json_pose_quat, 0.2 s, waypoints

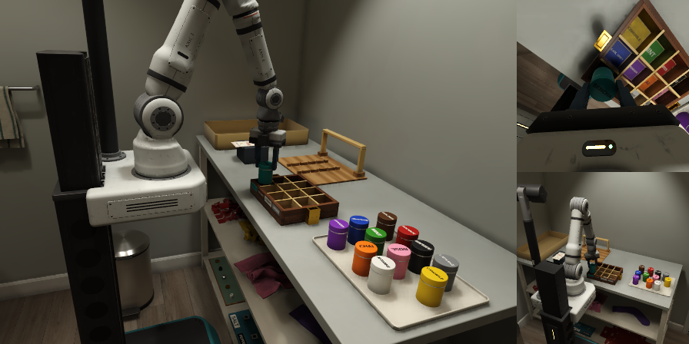R 401 37 111, 0 0 -100, 71 -70 0, 48. Base. Camera -27 -955 497, 35 87 -36, 93 -36 4
{"arm": {"position": [0.401, 0.037, 0.111], "rotation": [0.001, 0.922, 0.386, -0.002], "gripper": 0.048}, "base": [0.000, 0.000, 0.000]}

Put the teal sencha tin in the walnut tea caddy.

{"arm": {"position": [0.400, 0.037, 0.097], "rotation": [0.004, 0.925, 0.380, -0.001], "gripper": 0.043}, "base": [0.000, 0.000, 0.001]}
